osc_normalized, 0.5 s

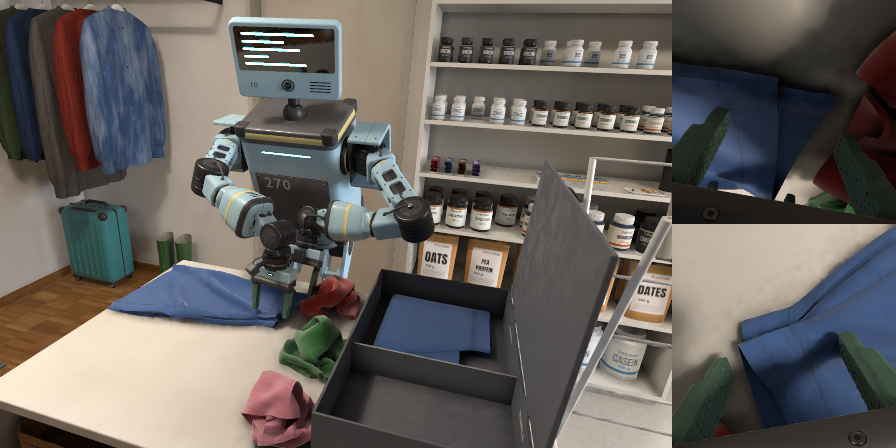R 500 120 842, 12 -6 -99, -4 -100 6, 80. L 367 135 841, 43 -5 -90, 2 100 -4, 81. Base. Camera 1412 606 1467, -89 -30 -35, -33 94 4

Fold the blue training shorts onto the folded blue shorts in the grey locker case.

[-0.021, -0.001, -0.099, 0.000, 0.000, 0.000, -0.46, 0.002, -0.003, -0.100, 0.000, 0.000, 0.000, -0.47, 0.000, 0.000, 0.000]
